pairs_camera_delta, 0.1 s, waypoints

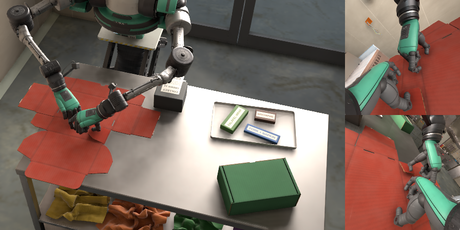R -396 10 1978, -5 69 72, 66 56 -50, 34, tips 16 13 109, 15 81 110, 6 44 75, -10 40 66, -21 39 59. L -342 60 1903, -22 68 70, 97 10 21, 34, tips 19 -13 111, 15 -80 111, 6 -43 74, -10 -40 66, -21 -39 60. Base. Camera 1474, 5 -68 -73

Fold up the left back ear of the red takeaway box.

R: position x=-1 y=+7 z=+9 rotation rx=+0.6 ry=-0.1 rz=+0.0 grip=+2 thumb thumb_x=+2 thumb_y=-1 thumb_z=+2 index index_x=-1 index_y=+3 index_z=+2 middle middle_x=+0 middle_y=-1 middle_z=+0 ring ring_x=+0 ring_y=+0 ring_z=+1 little little_x=+0 little_y=+0 little_z=+0 | L: position x=+14 y=-8 z=-15 rotation rx=-0.1 ry=+0.1 rz=+0.5 grip=+1 thumb thumb_x=-2 thumb_y=+1 thumb_z=+0 index index_x=+0 index_y=+0 index_z=+0 middle middle_x=+0 middle_y=+0 middle_z=+0 ring ring_x=+0 ring_y=+1 ring_z=+1 little little_x=+0 little_y=+0 little_z=+0 | base forward=+0 left=+0 turn_left=+0.0
